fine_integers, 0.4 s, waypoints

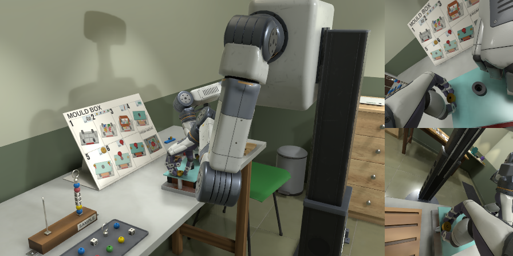R 371 -109 80, 0 0 -100, -85 52 0, 19, tips 15 29 125, 24 61 126, 7 63 126, -10 40 66, -22 39 60. L 363 47 80, 0 0 -100, -97 -26 0, 19, tips 15 -29 124, 24 -63 126, 6 -63 126, -10 -41 66, -22 -39 60. Base. Camera -198 970 574, 46 -83 -30, -87 -49 1
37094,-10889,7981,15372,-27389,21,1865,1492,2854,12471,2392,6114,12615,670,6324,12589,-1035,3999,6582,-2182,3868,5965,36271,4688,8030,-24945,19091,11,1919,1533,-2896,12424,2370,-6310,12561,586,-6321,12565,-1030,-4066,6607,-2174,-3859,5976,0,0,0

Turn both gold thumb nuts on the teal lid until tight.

37112,-10922,7904,6359,-30739,42,174,1688,4389,12018,2297,5440,12340,571,5662,12222,-1033,4005,6169,-2031,3944,5547,36236,4673,8010,-18069,25698,23,251,1653,-4283,12016,2276,-5712,12348,635,-5692,12256,-1030,-4066,6307,-2074,-3959,5676,4,-15,0
